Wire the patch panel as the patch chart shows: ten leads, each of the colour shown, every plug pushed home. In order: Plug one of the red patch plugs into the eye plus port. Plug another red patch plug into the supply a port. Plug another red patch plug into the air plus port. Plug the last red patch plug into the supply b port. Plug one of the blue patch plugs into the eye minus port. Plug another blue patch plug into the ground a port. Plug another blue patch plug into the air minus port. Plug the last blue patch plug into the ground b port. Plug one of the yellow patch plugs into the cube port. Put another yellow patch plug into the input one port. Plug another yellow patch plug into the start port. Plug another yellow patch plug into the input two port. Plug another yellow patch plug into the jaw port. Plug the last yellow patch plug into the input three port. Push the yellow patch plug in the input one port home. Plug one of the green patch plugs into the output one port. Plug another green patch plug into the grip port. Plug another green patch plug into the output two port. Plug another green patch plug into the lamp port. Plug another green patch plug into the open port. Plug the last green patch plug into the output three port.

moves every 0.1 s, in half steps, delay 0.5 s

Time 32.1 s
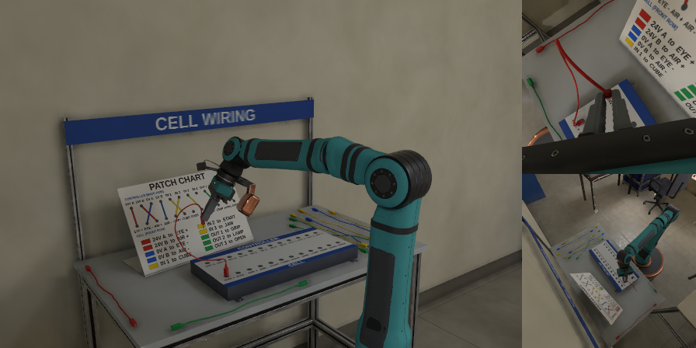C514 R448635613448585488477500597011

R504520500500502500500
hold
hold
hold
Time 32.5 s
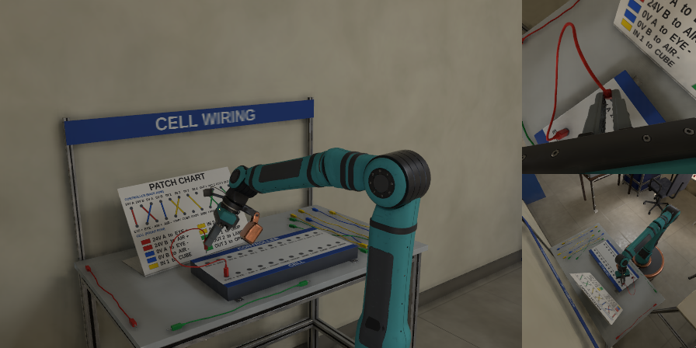C514 R449650614446583490482500598011

hold
R501506498
R499514497
R499518497
R499516497
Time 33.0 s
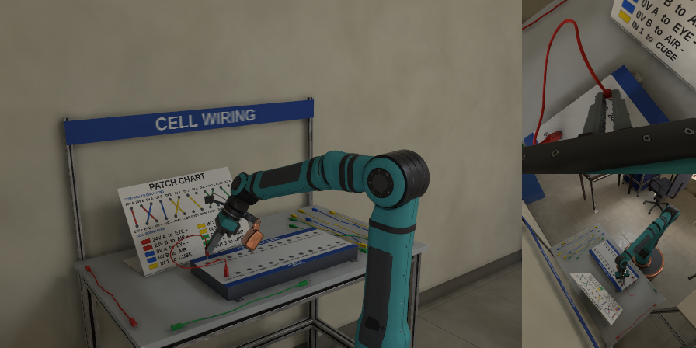C514 R450653614446583490482500598011

R501514498
R501512498
R501508498
hold
hold
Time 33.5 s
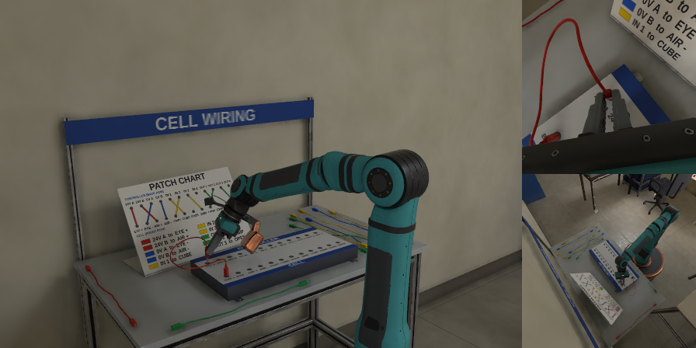C514 R449655614446583490482500598011

hold
hold
R501506498
R501512498
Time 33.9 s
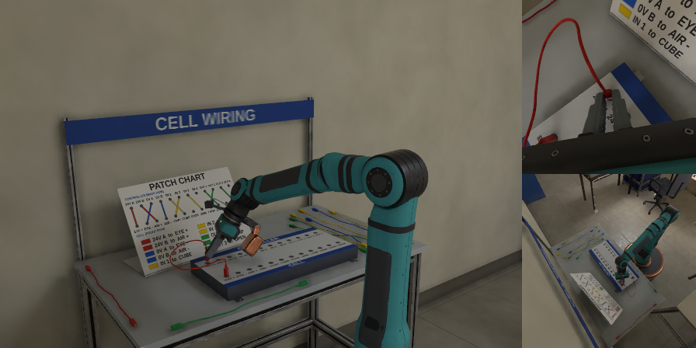C514 R449657614446583490482500598011

R501516498
R501518498
R501518498
hold
hold
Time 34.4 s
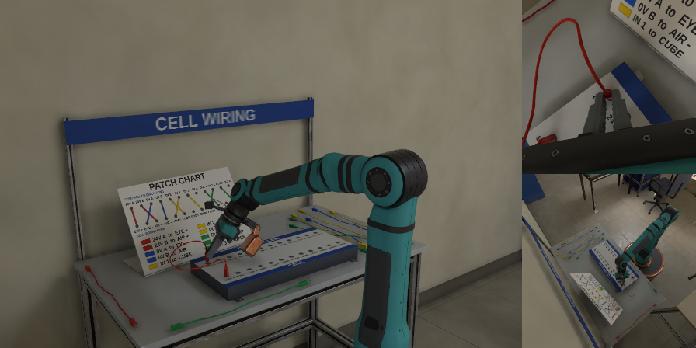C514 R449658614445583490482500598011

R501502498
R501496498
hold
hold
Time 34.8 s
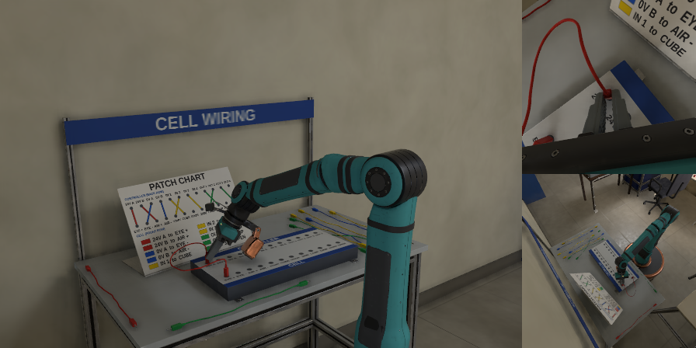C514 R450659614445583490482500598011

hold
hold
R501498498500500500514
R501498498500500500512
hold
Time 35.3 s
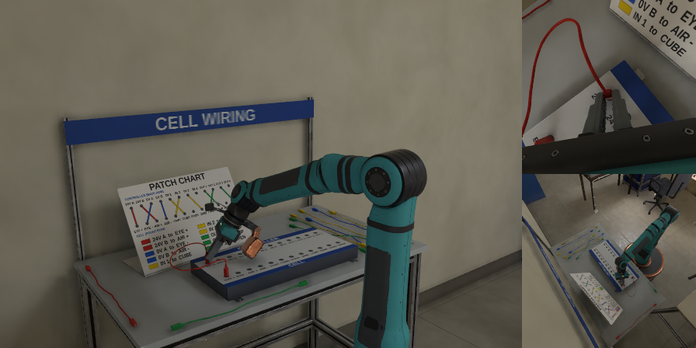C514 R449659614446583490482500598011

hold
hold
hold
R512476500
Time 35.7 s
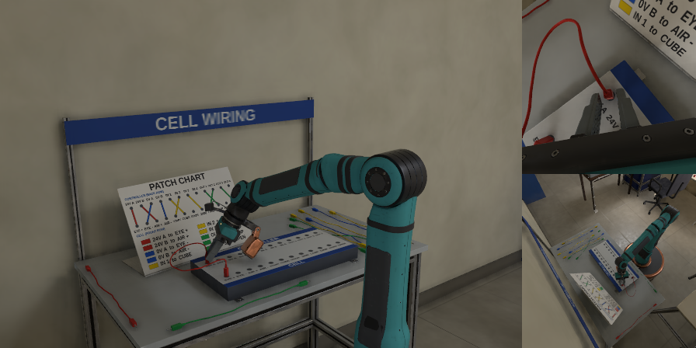C514 R449659614446583490482500598023

R522452502500498500500
R528420496502484497500
R527402491507468493500
R514396481510448487500
R502404471514434485500
R490422463515426483500
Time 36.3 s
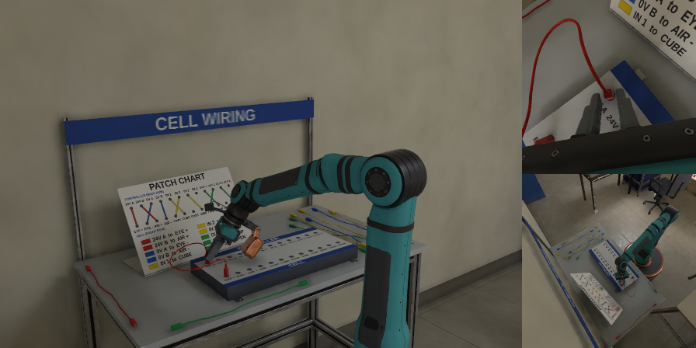C514 R451656614446583490482500598023

R485438460516422486500
R480450460516422489500
R479458461518422490500
R479462461519422493500
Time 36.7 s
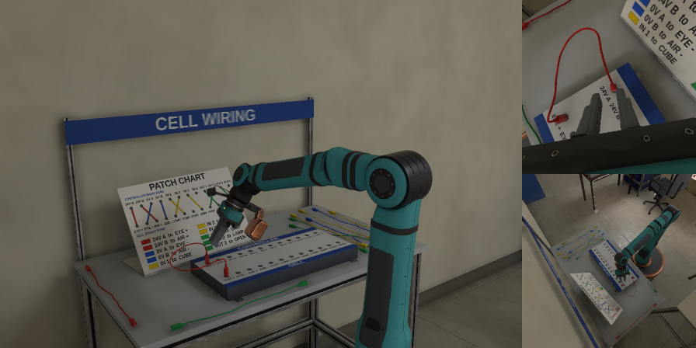C514 R454642612452586484463497593023

R476468462518422494500
R475472461517422496500
R474474463517422496500
R474478463517422499500
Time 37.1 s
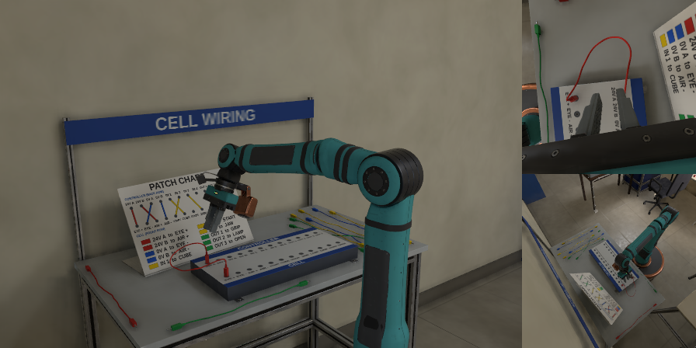C514 R451632606469592475426494567023

R474482463516422501500
R472484462515422502500
R471488463515422502500
R469490462514422504500
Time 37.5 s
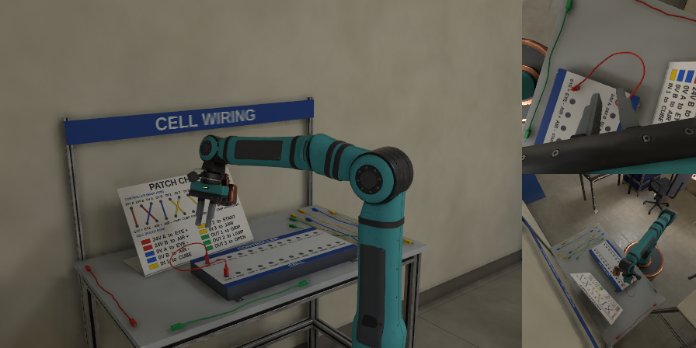C514 R447627600484595475404492527023

R469494462513422506500
R469494462512422507500
R469496462511422509500
R469496462508422510500
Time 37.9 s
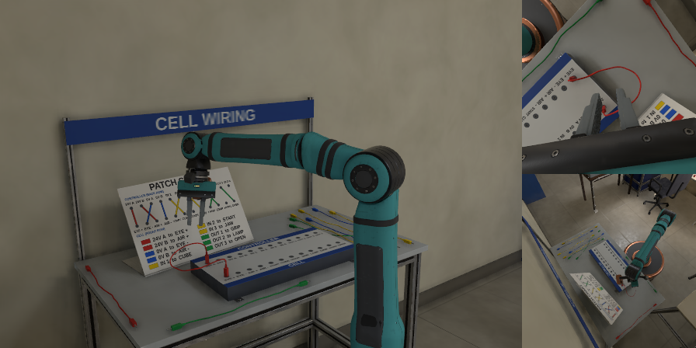C514 R442624594495598480402491480023

R468496464508422510500
R466496463507422511500
R466496460507422511500
R466496460504420512500
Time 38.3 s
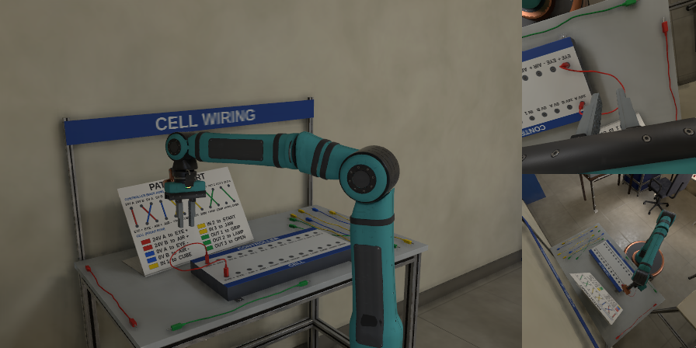C514 R437623588500599487422492438023

R466498460502420513500
R466498460501422514500
R467498458501422514500
R466498456499422513500
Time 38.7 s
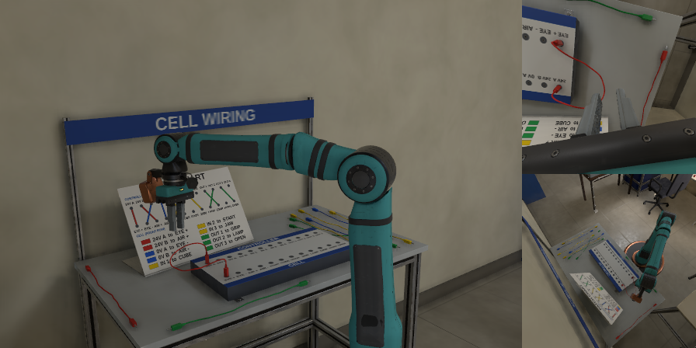C514 R431623581500600491458492409023

R466500456496422514500
R464504455494422513500
R466508456493422515500
R467514454492422514500
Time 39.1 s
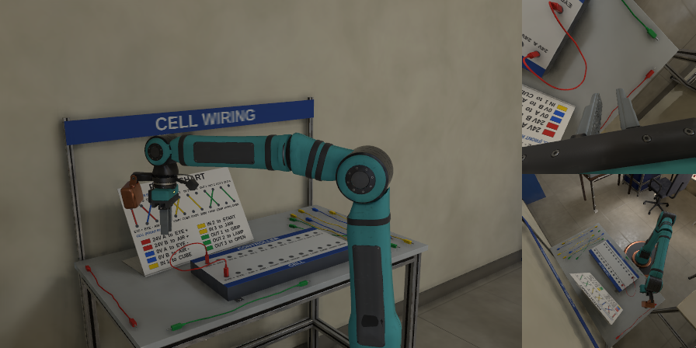C514 R424623574496600492510493401023

R469520455490422513500
R472528457489422510500
R475536461486422508500
R480542464484422507500
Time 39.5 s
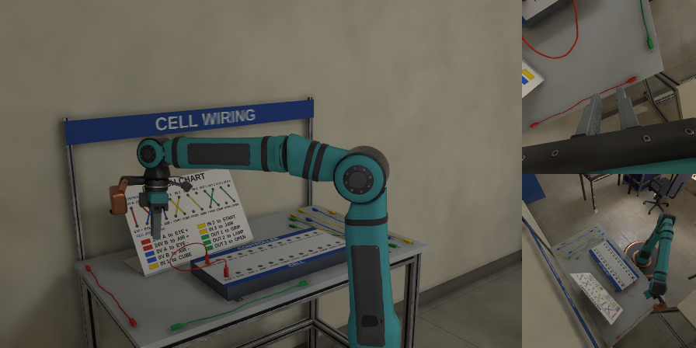C514 R417624566493599487554493416023

R482546465481422507500
R485550467480422506500
R487554468478424505500
R489558468476424501500
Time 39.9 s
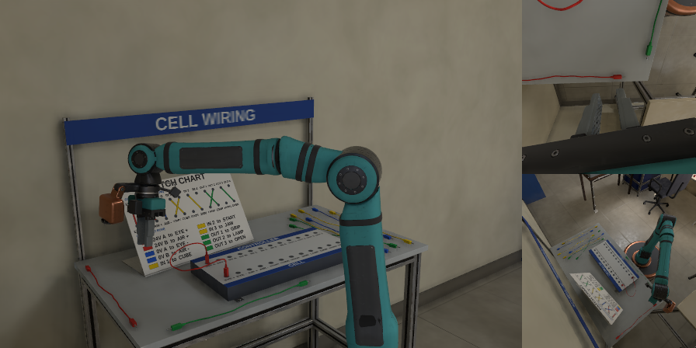C514 R412629559495598479586493449023

R489560468474424500500
R489564468471426498500
R490564470469430497500
R490566470470442496500
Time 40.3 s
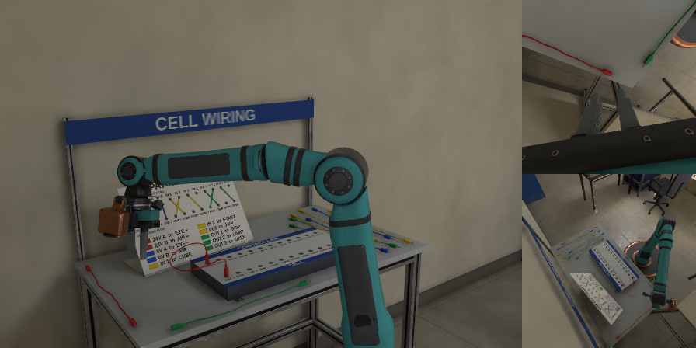C514 R409637553504595468600493493023

R491560473473454495500
R494542480480472497500
hold
hold
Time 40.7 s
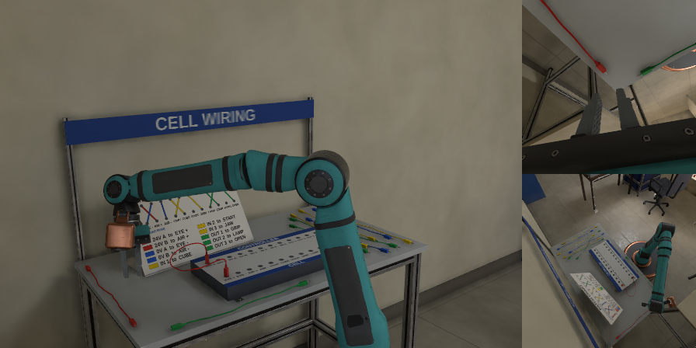C514 R407648548521588458593496537023

hold
hold
R503518499487500490500
R505538496475500483500
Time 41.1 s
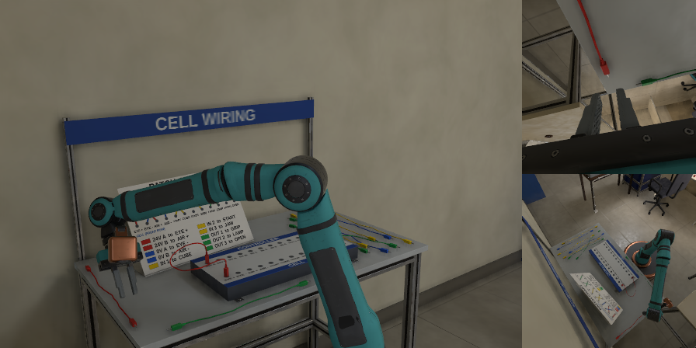C514 R405657544532582453583500556023

R506560494465498476500
R511566490465498476500
R512560488475498483500
R511550490486500492500
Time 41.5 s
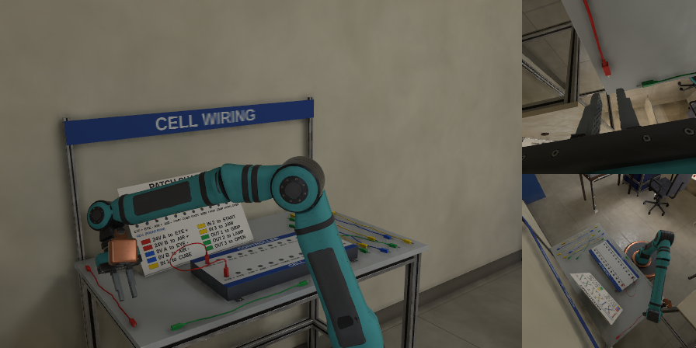C514 R406658544534580450583500556023

R507530493
hold
hold
hold
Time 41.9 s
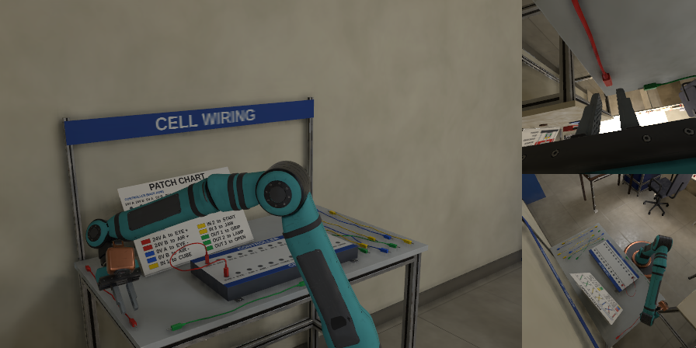C514 R406669543544565438582500557023

hold
hold
hold
R504496500
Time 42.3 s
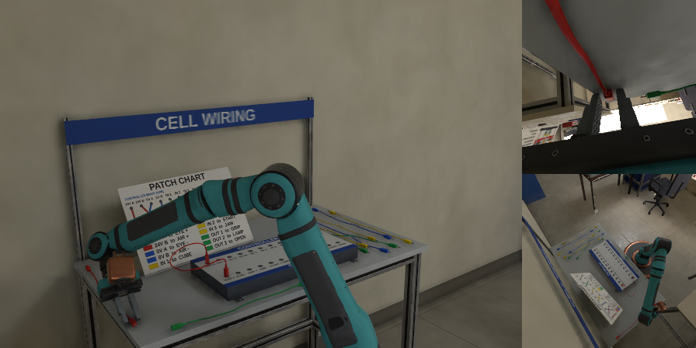C514 R407672542544564437582500557023

hold
hold
hold
hold
R502496501500500500477
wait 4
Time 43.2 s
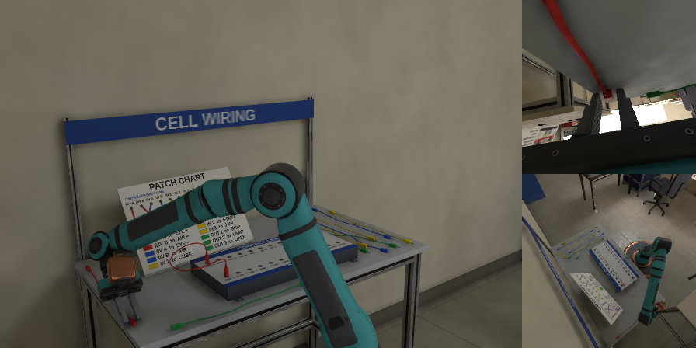C514 R407672542544564437582500557023

hold
R503478499503502502500
R503456502505506503500
R504424505510508504500
R505400510513510506500
R507376516515516507500
R509360520519522507500
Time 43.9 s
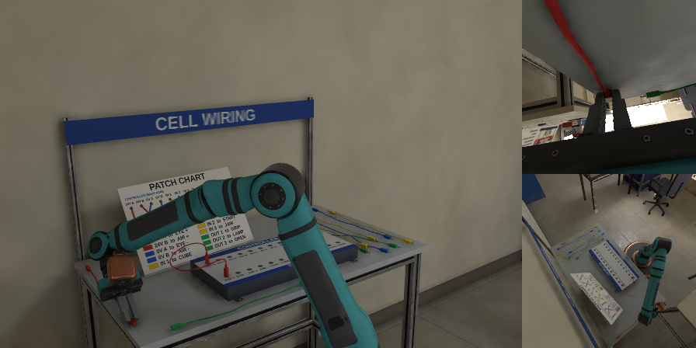C514 R407672542543564437583500556011

R509352524522534506500
R509350527525544506500
R510350530523554505500
R512350531523558505500
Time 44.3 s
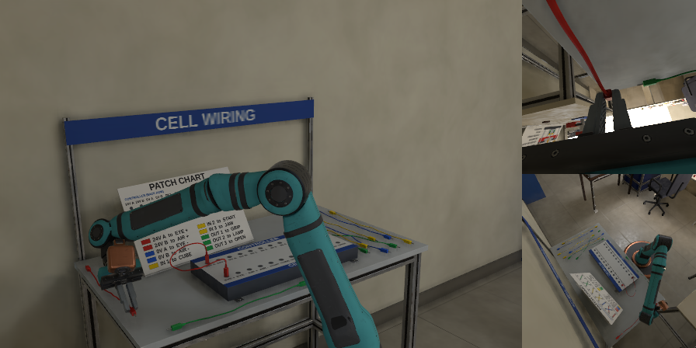C514 R407660543539569439585499553011

R513350532521562504500
R512348533521564501500
R514348534519570500500
R514348534517572499500
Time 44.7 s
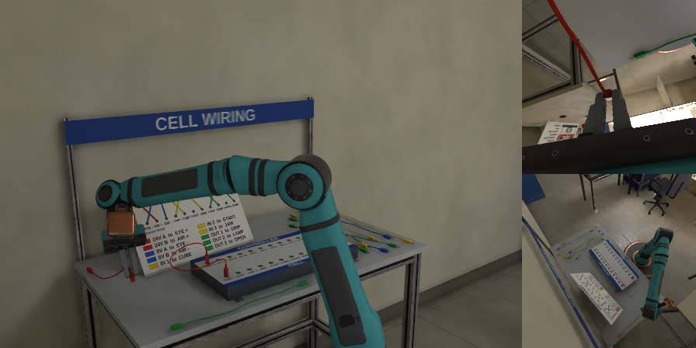C514 R408632548522579442595496530011

R516352536514576499500
R517354537512578500500
R517358537509578501500
R518362535507578500500
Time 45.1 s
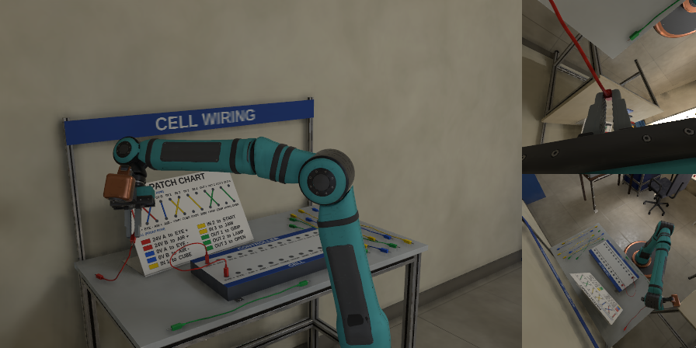C514 R410610553503585447600495497011

R520366536504578500500
R524372538502580501500
R530378539501580503500
R539386543501580503500
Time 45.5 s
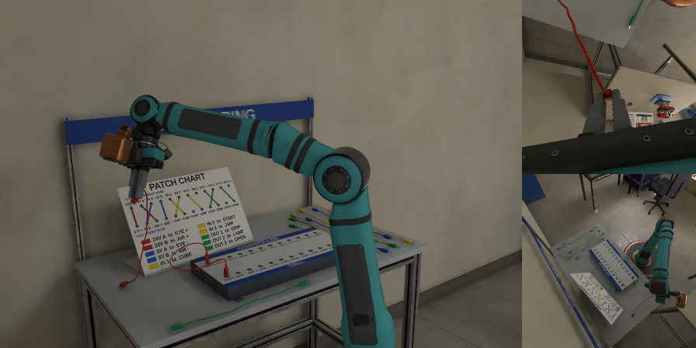C514 R412586560483589458589495454011

R552398549500580500500
R564414556497578498500
R579434563494578494500
R588454566494578491500
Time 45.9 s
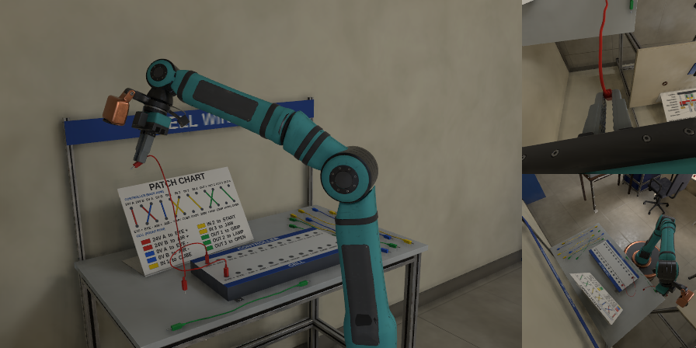C514 R415561567465590474554497416011

R597470564492578490500
R598482562490578489500
R599490561487578490500
R592496557487574490500
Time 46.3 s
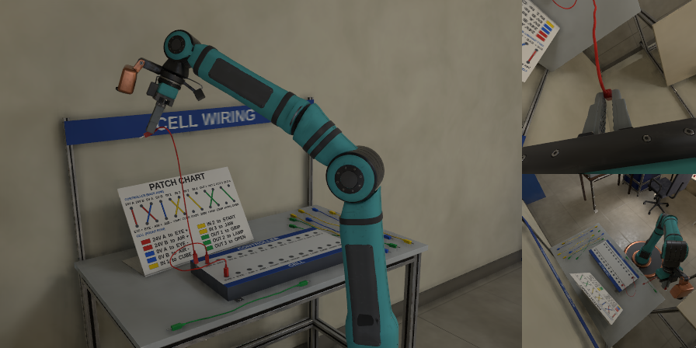C514 R423547575458590488517495401011

R567498539491552492500
R537500520496528495500
hold
hold
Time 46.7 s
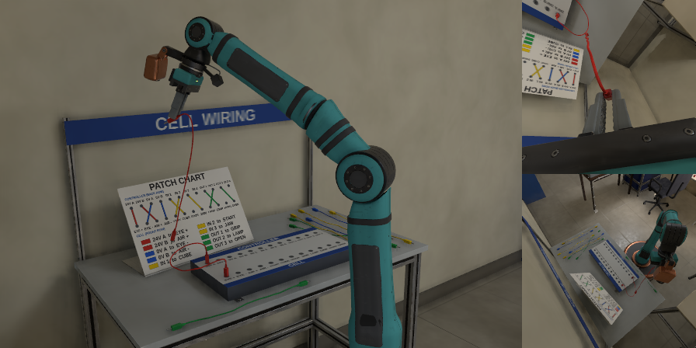C514 R438542586460592502471490405011

hold
hold
hold
hold
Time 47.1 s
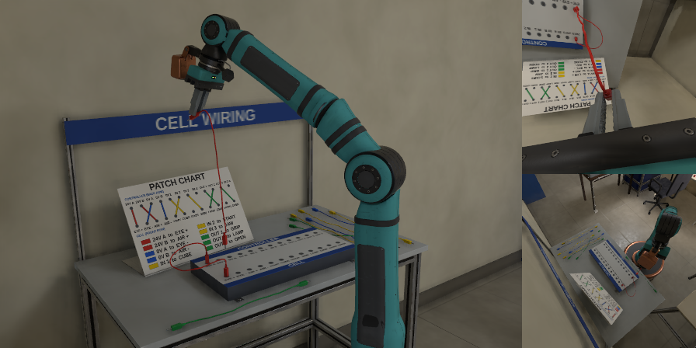C514 R448542592465593508445487418011

R503500499
hold
hold
hold
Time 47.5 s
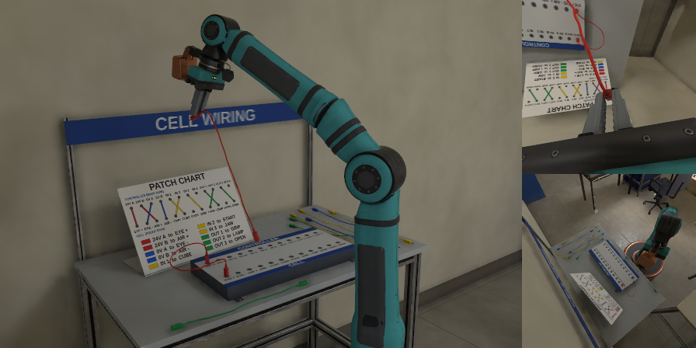C514 R448542592465593508444487418011

hold
hold
hold
hold
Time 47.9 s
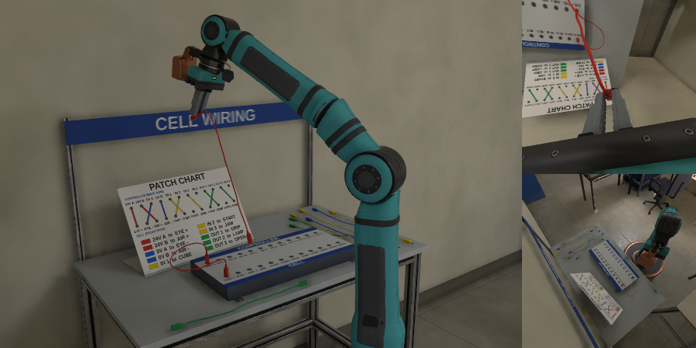C514 R448543592465593508444487418011

R533498515494526499500
R563498534489550498500
R587496549485570498500
R593498555485576498500
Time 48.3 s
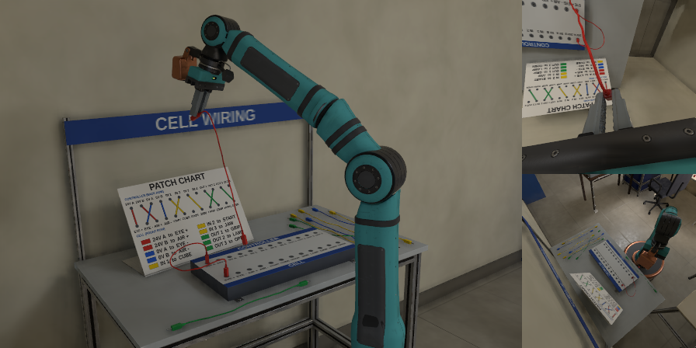C514 R448543592465593508444487418011

R590500556484578499500
R590500553483578501500
R591498551485578502500
R591498551485578505500
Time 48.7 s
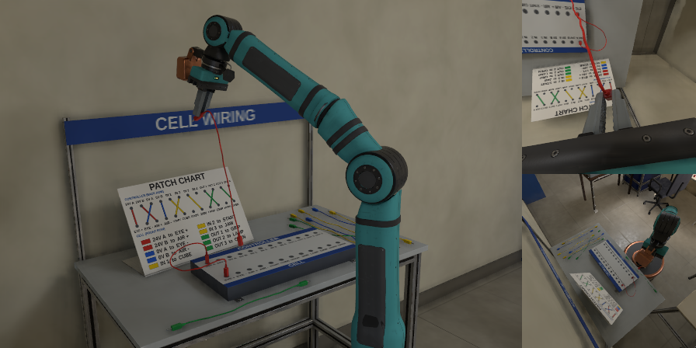C514 R454543596467594510431484429011

R588498552485578505500
R588498552486578508500
R591498551486578508500
R591498551487578510500
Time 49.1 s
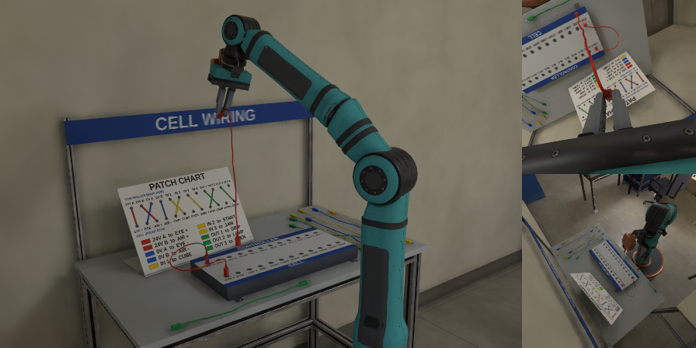C514 R471543606473595514406477473011

R591498551487578510500
R591500551487578510500
R591502551485578512500
R592502552487578513500
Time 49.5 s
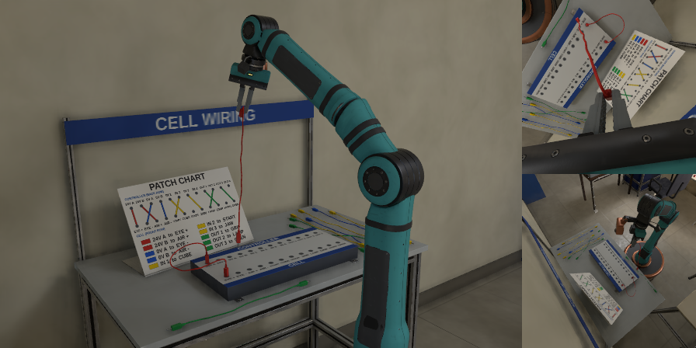C514 R483543614476596517405473514011

R595502551486576515500
R597502552486576515500
R598504551484576514500
R598506551484578514500
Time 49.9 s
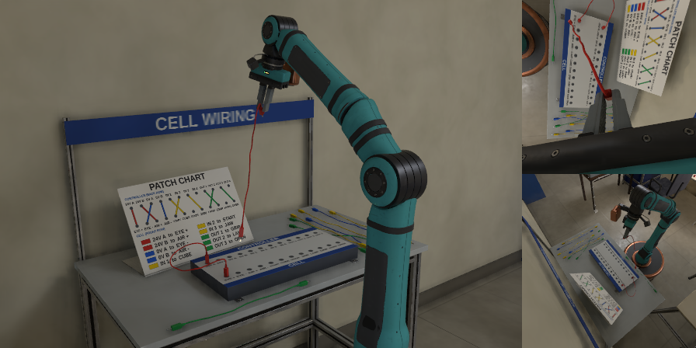C514 R500543624478596519426470561011

R601510550483578516500
R603512549484576518500
R605514551483576520500
R609514553483574520500
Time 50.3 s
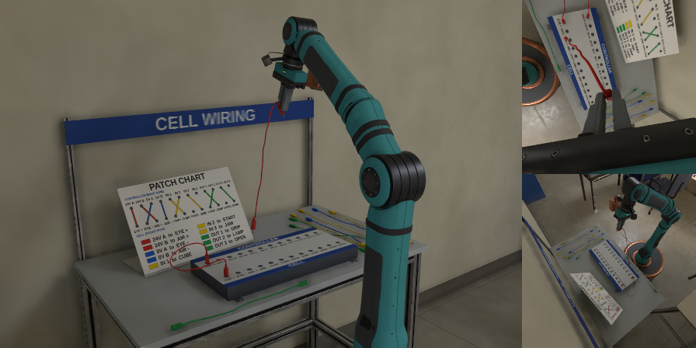C514 R516544633478595521463472588011

R614516556480574521500
R616516555480570521500
R610516551483558520500
R593512540486544515500
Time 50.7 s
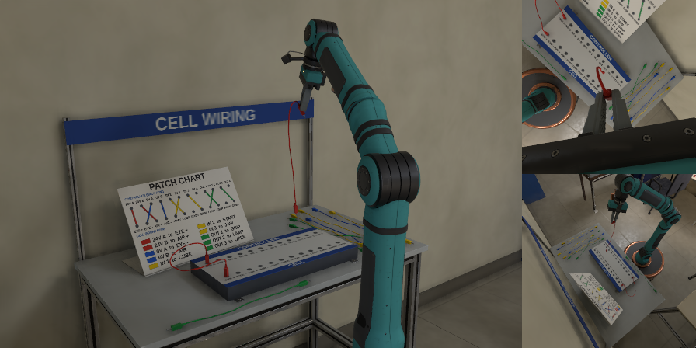C514 R530545641478595521502479598011

R560508525492526509500
hold
R509500501
hold
